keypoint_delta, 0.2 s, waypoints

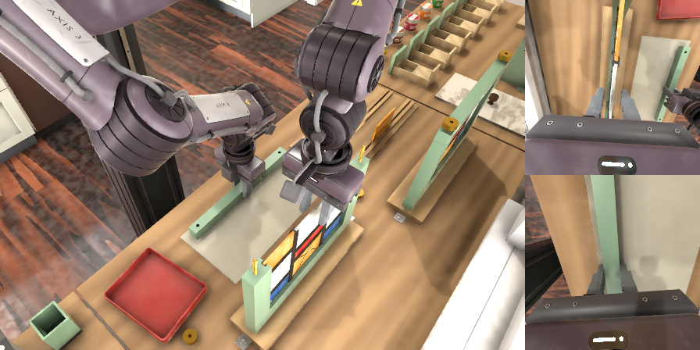R -47 743 565, 0 100 0, 76 0 -65, 23. L 89 538 363, 0 100 0, -76 0 65, 28. Base. Camera 766, 0 77 63, 100 0 0

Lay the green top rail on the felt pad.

R500500500484499514516499486 L500500500521500483480500517 B500500500
